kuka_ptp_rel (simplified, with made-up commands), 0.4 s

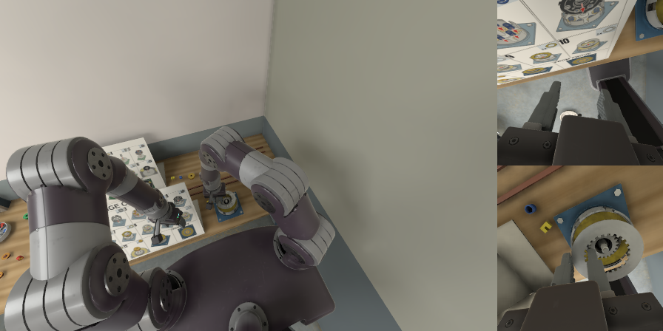R joints -29 39 43 80 0 18 43, 395 -5 955, 0 0 -100, -24 -97 0, 22. L joints -2 10 45 118 0 8 -23, 308 179 1045, 0 0 -100, -42 -91 0, 54. Torso joints 890. Base. Camera 11 -24 1755, 54 -20 -82, -34 -94 0

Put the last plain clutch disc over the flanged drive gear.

R: PTP_REL {A1 0.25, A2 2.43, A3 0.05, A4 -1.67, A5 0.04, A6 -0.80, A7 -0.29}
R: GRIP(10.1)
L: PTP_REL {A1 -0.03, A2 0.06, A3 -0.02, A4 -0.07, A5 -0.03, A6 0.06, A7 0.06}
